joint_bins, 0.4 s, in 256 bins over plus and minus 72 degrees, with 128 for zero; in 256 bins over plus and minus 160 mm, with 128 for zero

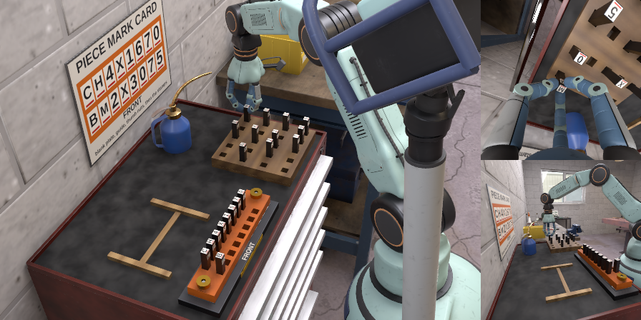R joints 35 29 78 5 67 -128, 454 -319 79, -1 1 -100, -1 100 1, 12, tips 0 -13 146, 13 7 147, -13 6 147. Torso joints 266. Base. Camera -55 838 933, 32 -70 -64, -92 -40 -2

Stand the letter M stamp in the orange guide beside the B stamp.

128 127 126 128 132 128 0 128 130 127 126 127 127 130 127 127 128 128 128 128
